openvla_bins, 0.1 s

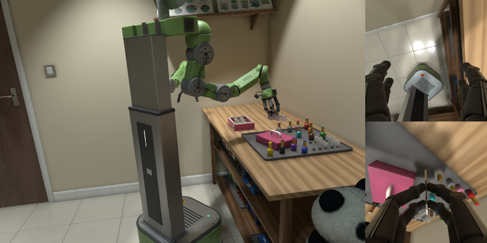R 535 -49 1636, 30 95 4, 69 -25 68, 0, tips 18 -6 146, 18 7 147, -18 7 146, -18 -6 146. L 41 -165 2155, 8 96 27, 98 -3 -18, 126, tips 18 74 147, 18 -74 147, -18 -74 147, -18 74 147. Base. Camera 581, -8 -96 -27

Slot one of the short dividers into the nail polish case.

119 124 145 127 115 124 0 128 128 128 128 128 128 128 128 128 128 128 128 128 128 128 128 128 128 255 128 128 128 128 128 128 128 128 128 128 128 128 128 128 128
